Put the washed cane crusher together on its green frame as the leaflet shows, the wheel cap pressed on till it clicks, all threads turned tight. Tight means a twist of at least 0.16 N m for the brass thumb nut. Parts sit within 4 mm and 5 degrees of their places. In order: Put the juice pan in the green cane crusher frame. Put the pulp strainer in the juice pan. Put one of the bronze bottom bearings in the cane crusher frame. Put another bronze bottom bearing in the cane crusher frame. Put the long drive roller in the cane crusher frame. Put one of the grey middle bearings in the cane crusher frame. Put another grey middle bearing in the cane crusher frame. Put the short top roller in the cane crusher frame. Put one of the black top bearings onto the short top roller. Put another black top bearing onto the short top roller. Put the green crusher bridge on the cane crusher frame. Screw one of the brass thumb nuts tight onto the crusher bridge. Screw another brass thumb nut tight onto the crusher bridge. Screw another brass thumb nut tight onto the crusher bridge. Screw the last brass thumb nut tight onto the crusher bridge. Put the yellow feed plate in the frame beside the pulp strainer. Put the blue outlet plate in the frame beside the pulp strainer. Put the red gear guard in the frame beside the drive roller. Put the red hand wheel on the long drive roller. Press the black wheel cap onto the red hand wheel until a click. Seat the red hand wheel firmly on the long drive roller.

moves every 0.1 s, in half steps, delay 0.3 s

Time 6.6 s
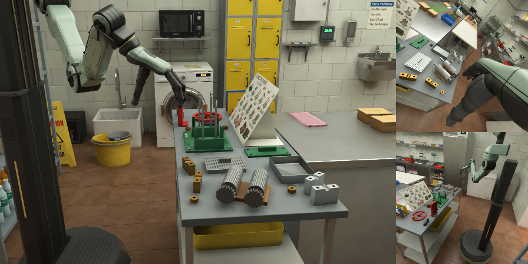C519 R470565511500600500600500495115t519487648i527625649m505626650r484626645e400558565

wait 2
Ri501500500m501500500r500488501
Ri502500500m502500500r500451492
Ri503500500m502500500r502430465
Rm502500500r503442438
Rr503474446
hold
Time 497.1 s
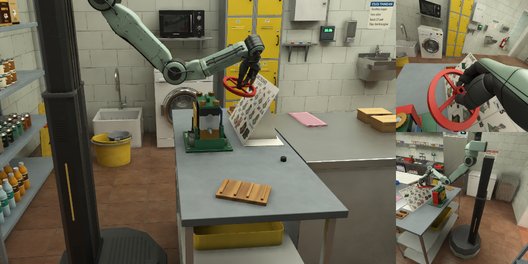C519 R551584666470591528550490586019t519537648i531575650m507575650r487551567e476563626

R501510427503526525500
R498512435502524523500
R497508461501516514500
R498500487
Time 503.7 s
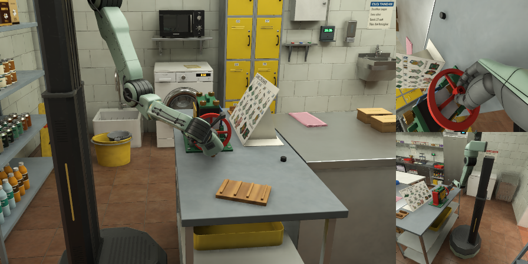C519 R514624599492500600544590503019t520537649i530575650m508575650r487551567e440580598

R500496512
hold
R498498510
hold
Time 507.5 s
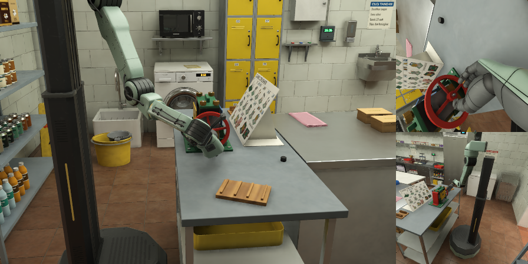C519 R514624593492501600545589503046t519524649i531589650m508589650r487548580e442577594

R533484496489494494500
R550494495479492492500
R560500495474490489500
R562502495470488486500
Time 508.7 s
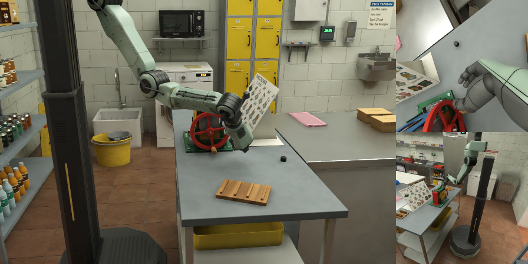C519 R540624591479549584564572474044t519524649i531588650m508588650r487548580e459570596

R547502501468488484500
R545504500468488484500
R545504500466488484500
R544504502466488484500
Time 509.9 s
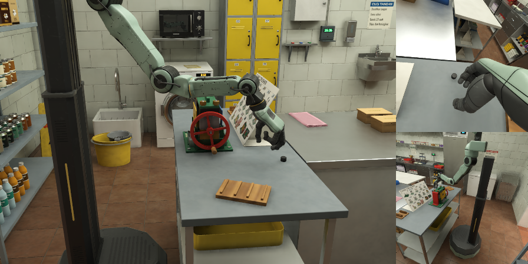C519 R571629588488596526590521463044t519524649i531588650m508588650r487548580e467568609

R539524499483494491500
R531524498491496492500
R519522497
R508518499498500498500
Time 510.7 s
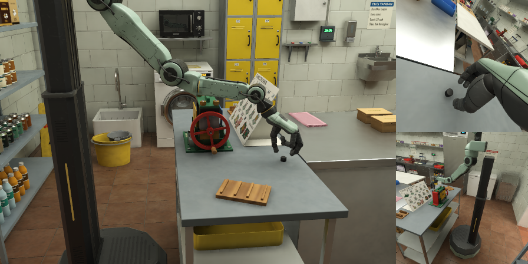C519 R588637587500600500595500470044t519524649i531588650m508588650r487548580e476562612

hold
hold
R500502498
hold
hold
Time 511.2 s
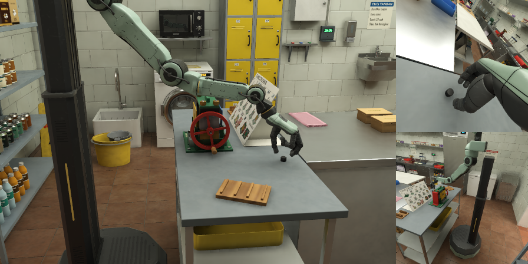C519 R587637586501600500595499470044t519524649i531588650m508588650r487548580e475562612

hold
R504510513t500503500i500495500m500497500
R507522526t500505500i500494500m500495500
R506532523500500502500t500505500i500493500m500495500
R503536515t500504500i500493500m500495500
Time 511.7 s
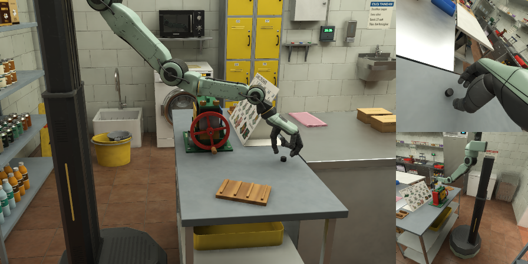C519 R588637586501600500595499469044t519524649i531588650m508588650r487548580e476561612

R501528506t500504500i500493500m500495500
R500516500t500504500i500493500m500495500
Rt500505500i500493500m500495500
Rt500505500i500493500m500495500
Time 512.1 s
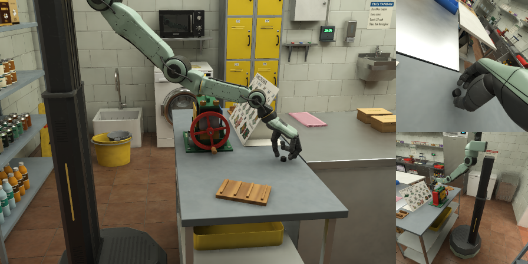C519 R589644591499600500595500470031t519530649i531579650m508581650r487548580e480558613

Rt500505500i500493499m500495500
Rt500500499i500498499m500495500
Rm500495500
Rt501500500m500495500
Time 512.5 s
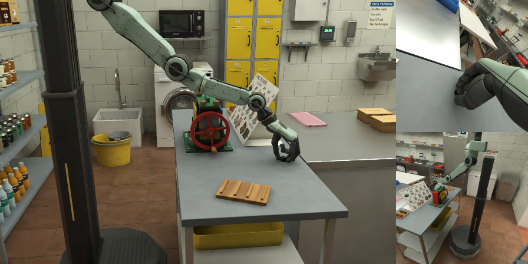C519 R589646591500600500595500470020t519534649i531572651m508575650r487548580e480557613

Rm500495500
Rt501505499i499497499m500498499
Rt501515496i498493498m500496497r500501497
Rt501520494i498491497m500494496r500500496
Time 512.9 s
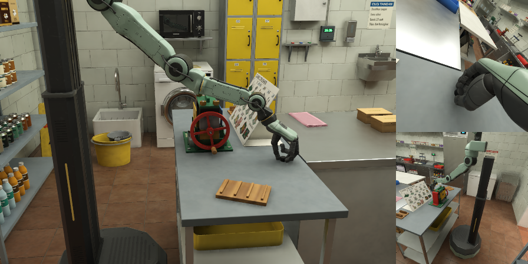C519 R589646591500600500595500470018t519533649i531571650m508569650r487548580e480557613

R500498500m500493496
R500484500t501519495i498490497m499491497r500500497
R498468502502500500500i498489497r500500497
R492454501510502502500i498489496m499491496r500500497
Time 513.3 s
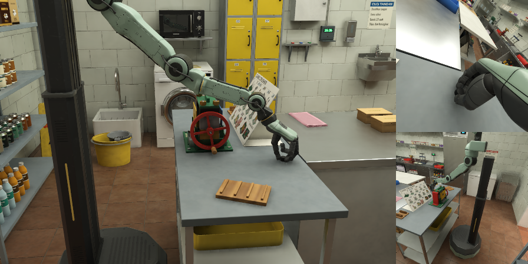C519 R589645591500600500595500470014t520536648i531570650m508568649r487548577e480557613

R482448499517504505500t501521494i498488496r500501497
R462454495527506509500t502523492i498488495m500490495r500501497
R444468496533508510500t502525492i498487495m500490495r500501497
R437480499535508511500r500501497
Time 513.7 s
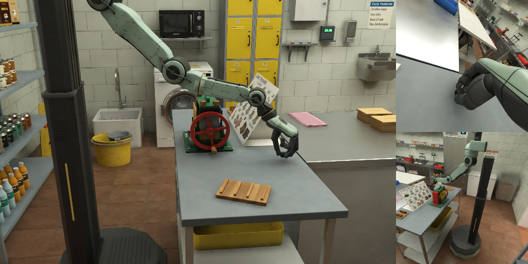C519 R588638591499600504595502469014t519535648i531569650m507567650r487548573e476562613

R439486499537506511500r500501497
R443490500537506511500r500501498
R445494498537508511500
R447494498537508511500
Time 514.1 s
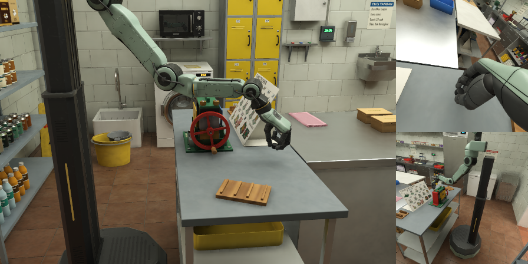C519 R576631591493596527592516466013t519536648i532569650m508567649r487550569e467568608

R445496498536506513500
R447496498537506511500
R449496499537506511500
R449498501537506511500
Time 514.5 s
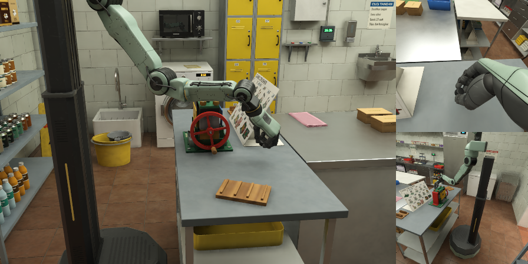C519 R565629592490586549589530466013t519536648i532569650m508567649r487551568e463570605

R449498501537506511500
R447500500537506511500
R447498498537506511500
R447498500535506511500
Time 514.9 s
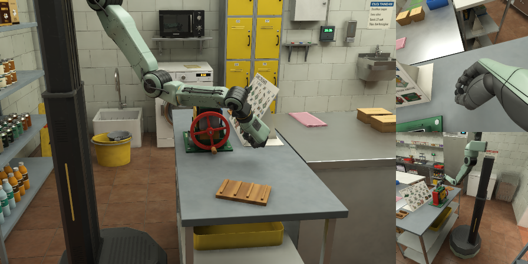C519 R552627593486567573584546473013t519536648i532569650m508567649r487551568e457572599

R447498500535506511500
R443500500535504511500
R440502497535504511500
R438502495537506511500
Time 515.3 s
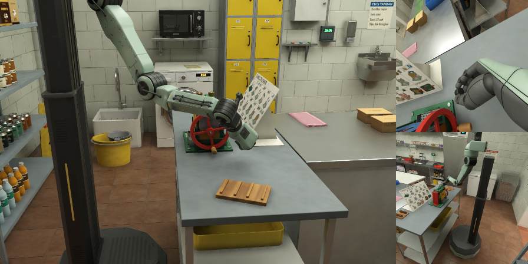C519 R540626594486544589579558483013t519536648i532569650m508567649r487551568e452573596

R434502492535506511500
R436502492531504510500
R443502498525504509500
R455502510517502505500t504525491r500501500
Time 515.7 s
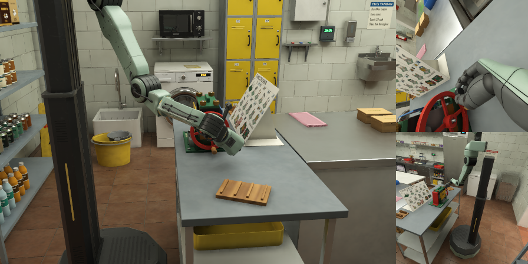C519 R529625594488521597575566495013t519536648i532569650m508567649r487551568e448575593

R469502523510500502500
R483500523
R493500517
R498500510
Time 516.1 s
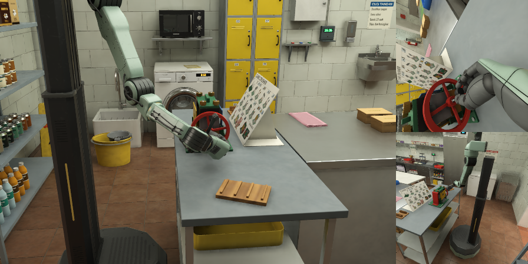C519 R516625594491501600571570506013t519536648i532569650m508568649r487551568e440578595

hold
R500500500502500500500
hold
hold
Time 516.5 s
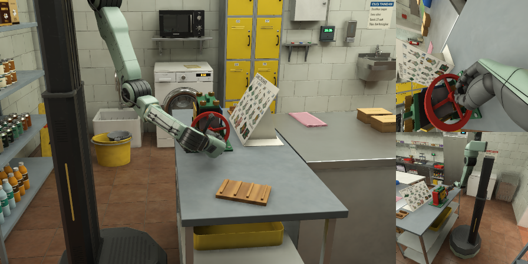C519 R514625598490501600571570506013t519536648i532569650m508568649r487552568e438580597

R497500504
R497500507498498502500
R496500509
R498500510500500500500
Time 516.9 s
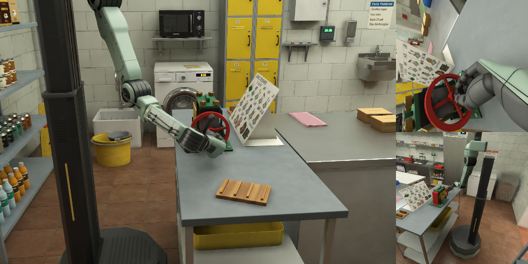C519 R514625598491500600571571507013t519536648i532569650m508568649r487552568e438580597

R498500510
R498500510
R498500510
R500500510
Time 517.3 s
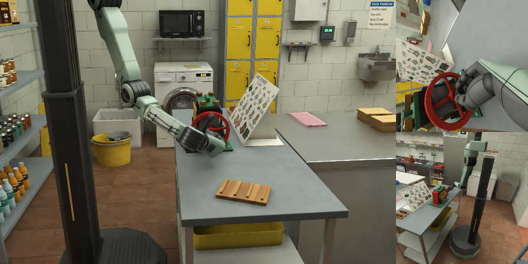C519 R514625600490500599570571507013t519536648i532569650m508568649r487552568e437581599

hold
hold
hold
R499500504
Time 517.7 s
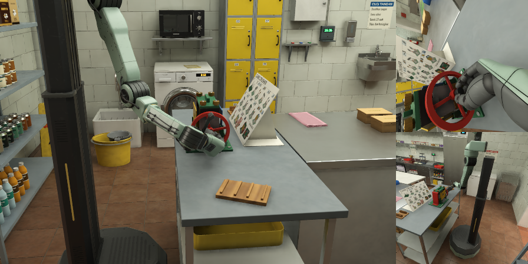C519 R513625602490500599570571507013t519536648i532569650m508568649r487552568e436581600

R498500512
R497500514
R499500516
R499500518
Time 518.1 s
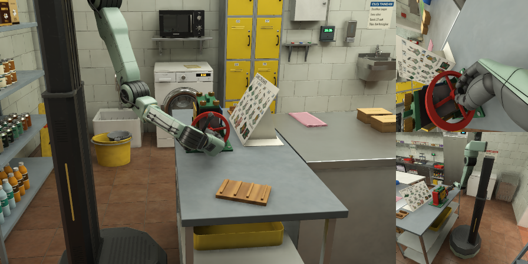C519 R513625602490500600570571507012t519537648i532569650m508568649r487552568e436582601

hold
hold
R499500508
R500500500
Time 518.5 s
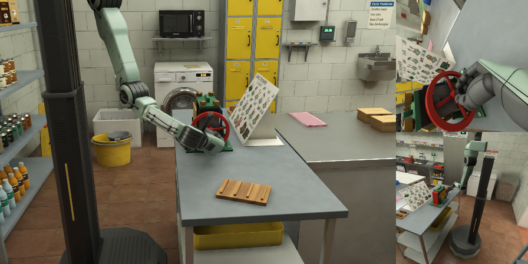C519 R513625603490501600570571506012t519537648i532569650m508568649r487552568e435582602

R501500496
R501498494
R501498494i496486495m500490496
R501500494
hold
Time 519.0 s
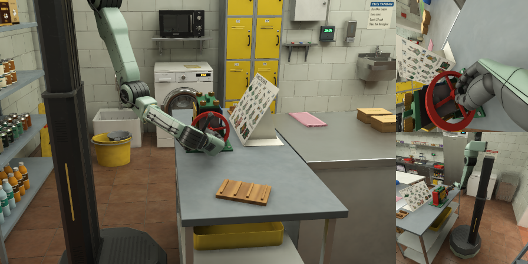C519 R513625602490500599570571507013t519537648i532569650m508568650r487552568e436582601

hold
R501500492t502512497i498493497m499494497
Rt500499500i500499500m500499500
R500498490i500501500m500501500
R500498490
R501498482t500500499i500500499m500500499
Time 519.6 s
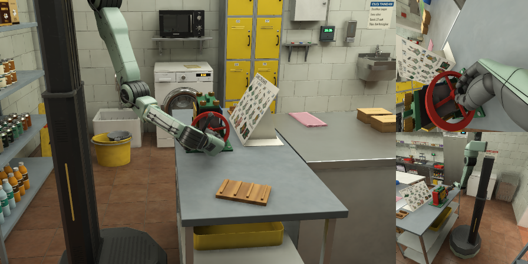C519 R513625602490500599570571507014t519536648i531570650m508569650r487552568e436581600

R504500470t500499500i500500499m500500499
R505498452t500495500i500505500m500504499r500500501
R507494438t500492501i499511500m500511500r500498505
R507478438t501492501i499511500m500512500r500499506
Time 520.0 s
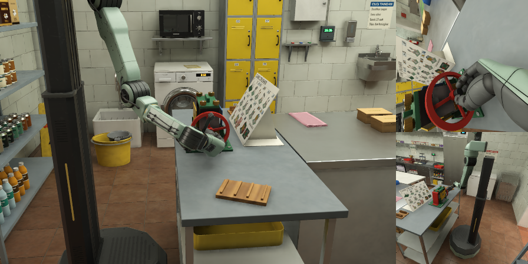C519 R514625599490500600570571507017t519535648i532571650m508571651r487552568e438580597

R506462448t501495501r500499506
R502458466t500499500r500499506
R502460480t500501500r500498505
R502470490t500502500r500499504
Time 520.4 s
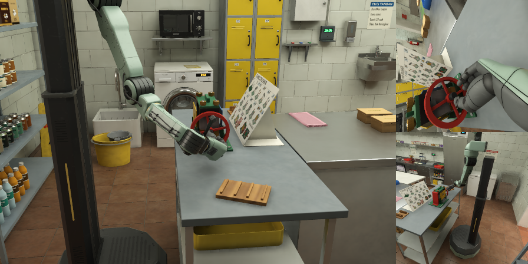C519 R515623588490500600570571507034t519528648i531581650m508580650r487550572e443575589

R501482492t500502500
hold
hold
hold
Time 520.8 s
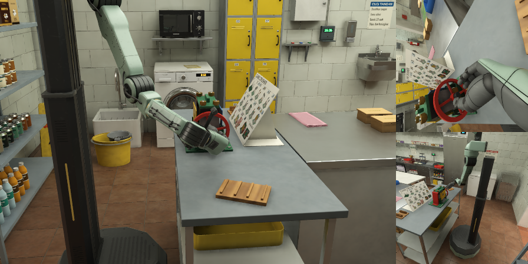C519 R515614582490501600570571506037t519528649i531584650m508584650r487548579e443573586

hold
hold
R499516516501500496500t500498500i500502500m500502500
R496532532499500492500t500497500i500503500m500503500
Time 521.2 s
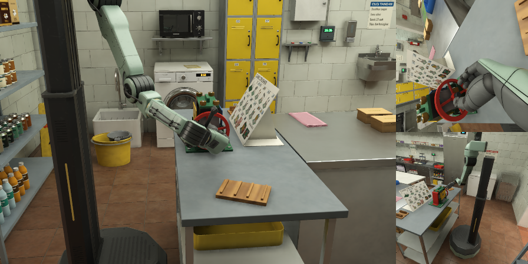C519 R516614582490500599570571507036t519528649i531584650m508584650r487549580e443573586

R496538544500500490500
R495534550501500486500
R494530556501500484500
R493522560503502486500
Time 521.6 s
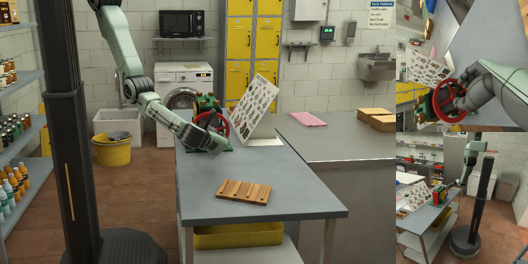C519 R515617585490501599572569507040t519527649i531585650m508585650r487549580e442575588

R493512558502502488500
R494506552502500490500
R497502538501500492500
R498500524
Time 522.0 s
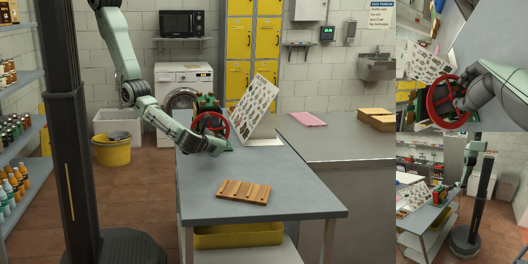C519 R514624597490501599579561507042t519525649i531587650m508587650r487549580e438580596

hold
R500500502
hold
hold
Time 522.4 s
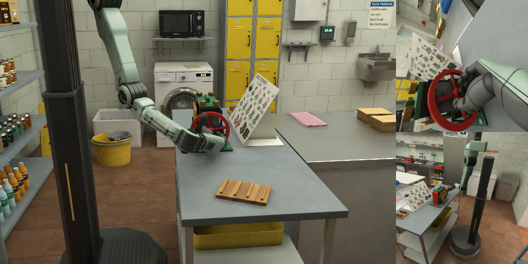C519 R513624606490501599583556508042t519525649i531587650m508587650r487549580e433583603

hold
Rt500503500i500498500m500498500
Rt500506500i500495500m500494500
Ri500495500
Rt500505500i500495500m500494500
Rt500504500i500495500m500494500
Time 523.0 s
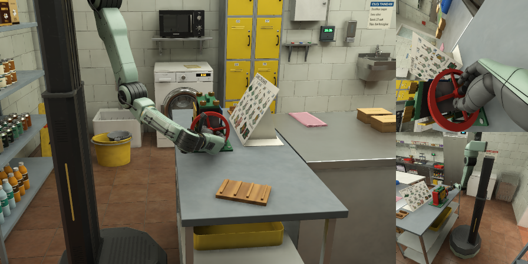C519 R513624606490501600582556508041t519526649i531586650m508586650r487549580e433583603

Rt500504500i500495500m500494500
Rt500504500i500495500m500494500
Rt500499500i500495500m500500499
Ri500495500m500500499
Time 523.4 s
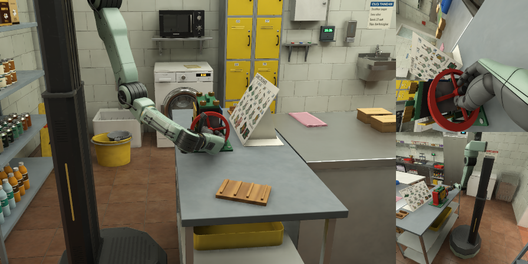C519 R513624606490501600582556508027t520533649i531580650m508578650r487549580e433583603

Rt500503500i500499500m500497499
Rt501512497i499496498m500492498r500500498
Rt501518495i499493497m499489496r500500496
Rt501518495i499492497
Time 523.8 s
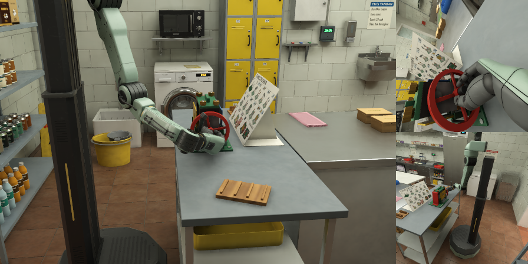C519 R513624606490501600582556508023t520533649i531574650m508577650r487549580e433583603

Rm499489496r500500497
Rr500500497
Rt501518495r500500497
Rr500501497
Rt501519495i498493498m500489496r500501497
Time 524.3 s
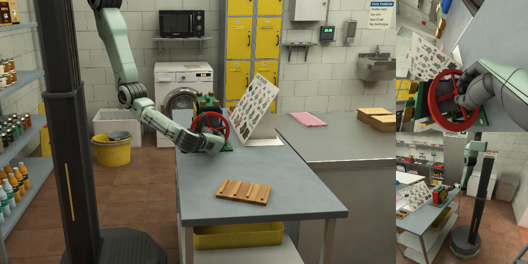C519 R513624606490501600583556508020t520535649i531573649m508576650r487549575e433583603

R500500500499500506500i498492498r500501497
R500500500499500514500t501520494m500488495r500501497
R500502500498500520500t502521494i499491497m499487495r500501497
R500500500498500522500t502522493r500501498
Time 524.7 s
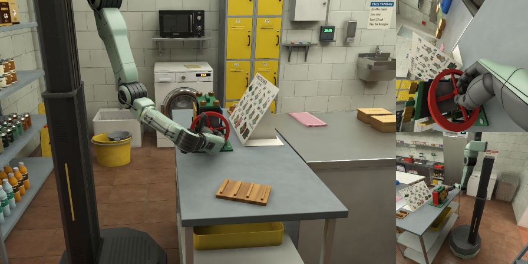C519 R513624606490501600582556508020t520535649i531573649m508576650r487550571e433583604

R498500500498500520500t502523493r500501499
R498502500499500518500m499486494
Ri498491497
hold
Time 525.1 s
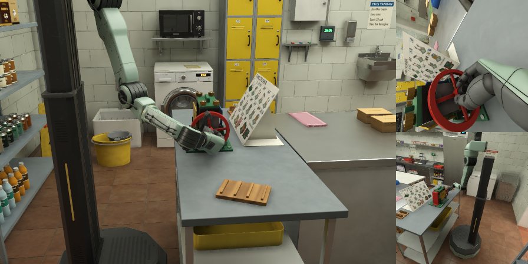C519 R513624606491500600573568507020t519535649i531572649m508576650r487551568e434583604

hold
hold
R500500500
hold
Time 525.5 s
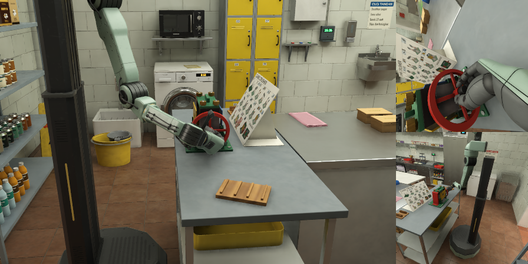C519 R513624606491500600569572506020t519535649i531572649m507576650r487551568e434583604

hold
hold
R500500500
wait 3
Rt501516495i499494498m500490496
Rt500505499i500498500m500497499
Rt500499500i500501500m500501500
hold
Ri500501500m500501500
Rt501500500i500501500
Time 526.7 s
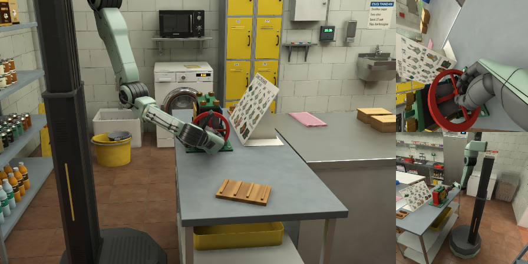C519 R513624606491500600569572506021t519535649i531573650m507576650r487551568e434583604

Rt500497500i500504500m500503500
Rt501493500i500510500m500507499r500498504
Rt500491500i499513500m500509499r500499506
Rt500494500i499509500r500499506
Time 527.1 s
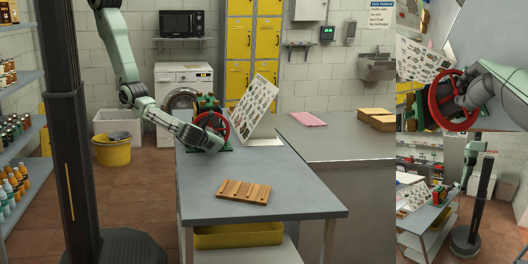C519 R513624606491500600569572506024t519533649i532574650m507578651r487551568e434583604

Rm501503500r500499507
Rr500499506
Rr500499504
hold
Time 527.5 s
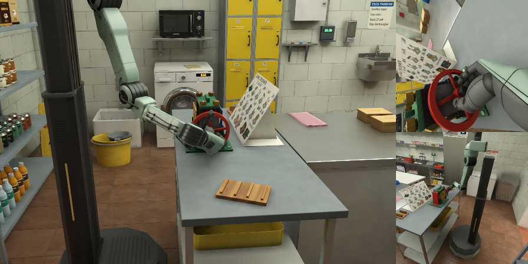C519 R513624606491500600569572506044t519525649i531587650m507587650r487550574e434583604

hold
Rr500500501
R500500498
R501500486
R501500472
R504496458
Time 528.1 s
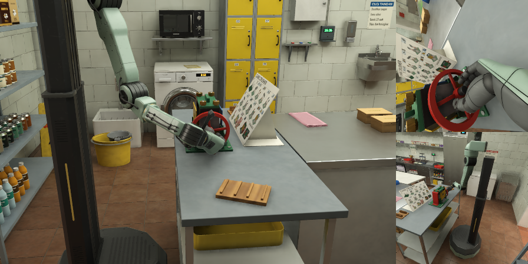C519 R513624606491500600569572506044t519524649i531588650m508588650r487549580e434583604

R504492448
R505482440
R507474438
R506468444
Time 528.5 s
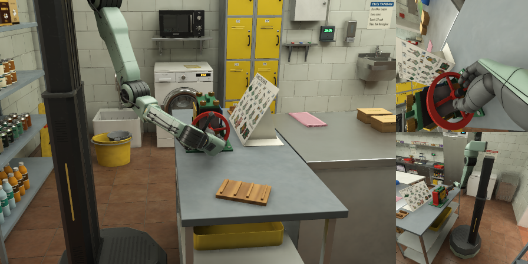C519 R514623597491500600569572507044t519524649i531588650m508588650r487549580e438580597

R504466456
R504472468
R502480478
R502490490
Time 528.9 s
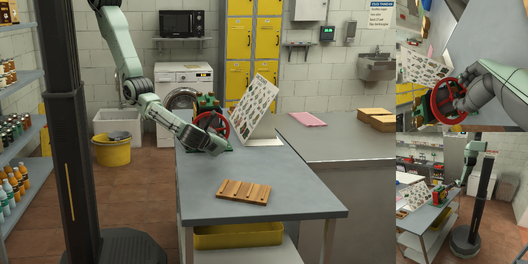C519 R515617585491500600569572506044t519524649i531588650m508588650r487549580e442575588

R500496498
hold
hold
hold
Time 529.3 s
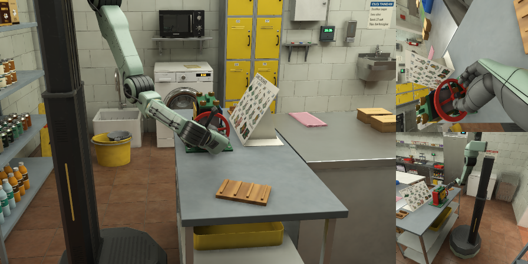C519 R516614582491500600569572506044t519524649i531588650m508588650r487549580e443573586

R500500500
hold
R500500502
hold
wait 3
